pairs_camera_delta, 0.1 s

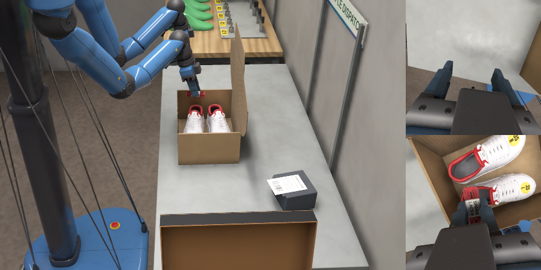R -29 -174 1877, 27 80 54, -12 59 -80, 26. L -66 -358 2056, 19 71 68, 6 68 -73, 72. Base. Camera 1137, 1 -81 -59

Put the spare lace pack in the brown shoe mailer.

R: position x=+1 y=+8 z=+5 grip=-6 | L: position x=+0 y=+0 z=+0 | base forward=+0 left=+0 turn_left=+0.0
